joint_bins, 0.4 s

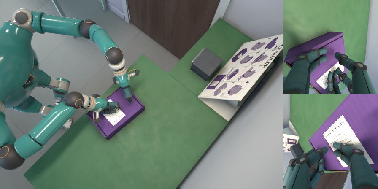R joints 138 67 -92 104 -98 61 53, 640 -102 94, 55 19 -81, -77 -27 -58, 13, tips 0 -16 145, 12 14 147, -12 15 146. L joints 113 33 -38 65 -108 84 -9, 692 -38 95, 30 -48 -83, 43 -71 56, 19, tips 0 19 145, 12 -17 146, -12 -17 146. Torso joints 301. Base. Camera 864 -358 1159, -10 31 -95, 98 20 -4

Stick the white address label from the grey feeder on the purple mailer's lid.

132 122 131 144 121 136 152 30 128 128 128 128 128 128 128 128 128 128 128 128 128 128 128 128 60 128 128 128 128 128 128 128 127 128 128 128 128 128
